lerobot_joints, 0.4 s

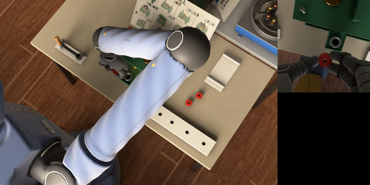R joints 123 15 -131 131 -46 6 -84, 530 -32 970, -1 1 -100, 19 -98 -1, 20, tips 0 -22 175, 15 22 177, -15 20 177. Torso joints 733. Base. Camera 196 -504 2509, 19 20 -96, 59 -81 -5
{"j1.pos": 123.0, "j2.pos": 14.8, "j3.pos": -131.3, "j4.pos": 131.4, "j5.pos": -46.0, "j6.pos": 5.9, "j7.pos": -84.2, "grip.pos": 13, "thumb_x.pos": 0.0, "thumb_y.pos": -21.8, "thumb_z.pos": 175.5, "index_x.pos": 15.2, "index_y.pos": 21.9, "index_z.pos": 177.4, "middle_x.pos": -15.2, "middle_y.pos": 19.6, "middle_z.pos": 177.2, "t1.pos": 732.8, "forward.pos": 0.0, "left.pos": 0.0, "turn_left.pos": 0.0}

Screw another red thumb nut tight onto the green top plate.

{"j1.pos": 128.7, "j2.pos": 21.6, "j3.pos": -138.1, "j4.pos": 130.0, "j5.pos": -44.5, "j6.pos": 10.2, "j7.pos": -128.4, "grip.pos": 4, "thumb_x.pos": 0.0, "thumb_y.pos": -5.3, "thumb_z.pos": 168.8, "index_x.pos": 15.2, "index_y.pos": 8.5, "index_z.pos": 173.0, "middle_x.pos": -15.2, "middle_y.pos": 8.4, "middle_z.pos": 173.0, "t1.pos": 733.2, "forward.pos": 0.0, "left.pos": 0.0, "turn_left.pos": 0.0}
